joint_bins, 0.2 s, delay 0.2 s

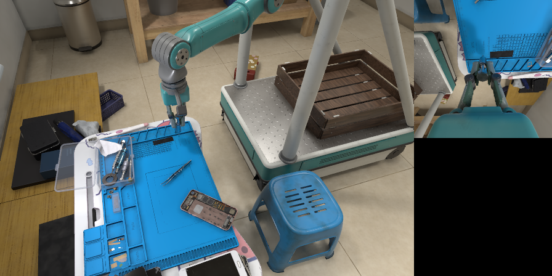R joints -30 10 81 0 -91 -60, 746 259 73, 0 0 -100, 100 0 0, 14. Camera 858 896 673, -21 -66 -72, -95 30 1

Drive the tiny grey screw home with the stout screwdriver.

124 132 133 128 118 109 13
